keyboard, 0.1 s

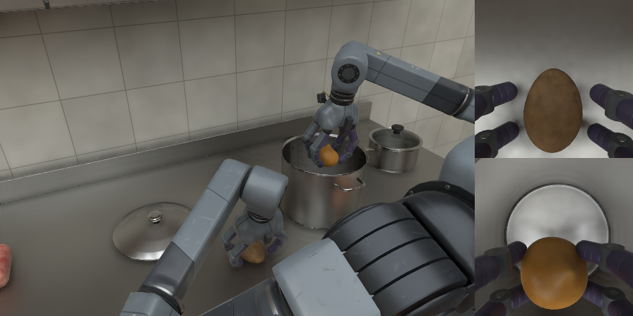R 236 510 879, -8 99 15, 93 2 36, 46, tips 23 -35 176, 22 30 175, -22 36 175, -22 -30 175. L 21 664 685, -10 93 36, 91 -6 41, 70, tips 22 44 176, 22 -45 176, -22 -45 176, -22 45 176. Camera 699, -1 50 86, 100 2 0

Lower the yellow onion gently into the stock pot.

R> d1 f19 s6 k3 l1 x14 L> a1 x1 index 0 1 0 middle 0 1 0 ring 0 -1 0
